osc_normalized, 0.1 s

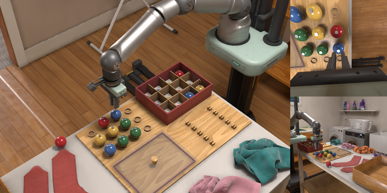R 737 -4 100, 0 0 -100, -1 -100 0, 14. Base. Camera 1362 920 1275, -45 -53 -72, -76 65 -1

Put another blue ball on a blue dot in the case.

[0.001, -0.001, -0.045, 0.000, 0.000, 0.000, 0.64, 0.000, 0.000, 0.000]
